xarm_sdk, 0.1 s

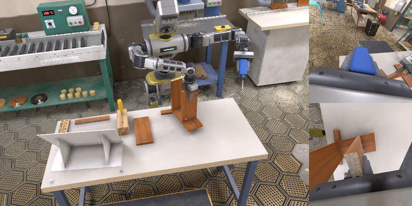R 436 39 228, 0 0 -100, 98 19 0, 16. L 503 339 404, 82 -40 -41, -44 -90 0, 42. Base. Camera 1637 -407 1194, -78 14 -62, 23 97 -7
right.set_servo_cartesian([435.8, 39.0, 227.5, -180.0, -0.1, 100.9])
right.set_gripper_position(122)
left.set_servo_cartesian([502.6, 338.8, 403.8, 179.6, -65.8, -25.5])
left.set_gripper_position(323)
base.move(0.0, 0.0, 0.0)

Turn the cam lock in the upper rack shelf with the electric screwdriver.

right.set_servo_cartesian([429.0, 39.7, 230.5, -179.0, -0.5, 114.3])
right.set_gripper_position(0)
left.set_servo_cartesian([501.7, 338.6, 405.2, 179.7, -66.0, -25.6])
left.set_gripper_position(245)
base.move(-0.1, 0.1, 0.0)
